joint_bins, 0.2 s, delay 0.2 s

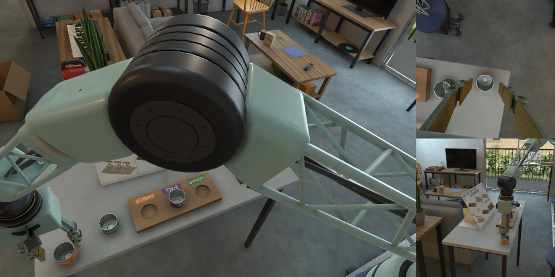R joints -56 62 72 0 46 55, 563 803 86, 0 0 -100, -2 100 0, 82. Torso joints 260. Base. Camera 172 569 872, 59 -33 -73, -41 -91 8

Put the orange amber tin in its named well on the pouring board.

128 129 129 128 126 128 119 128 128 128 128
